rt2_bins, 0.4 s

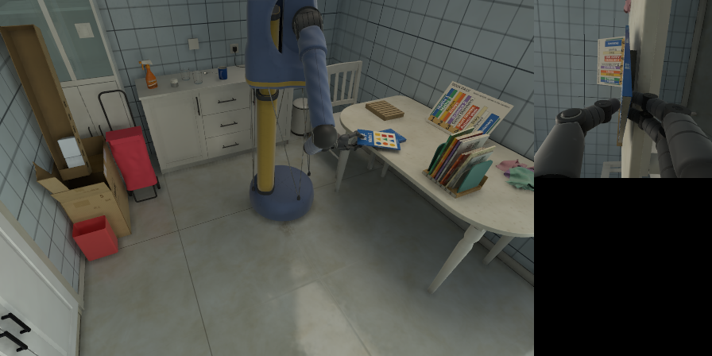R 481 -223 776, 94 34 0, 0 -1 -100, 11, tips 0 -16 176, 15 18 178, -15 16 178. Base. Camera -89 -1807 1754, -2 77 -64, 100 3 1

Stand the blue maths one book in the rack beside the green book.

0 128 128 128 128 128 128 254 128 146 119 128 114 123 128 114 122 128 128 128
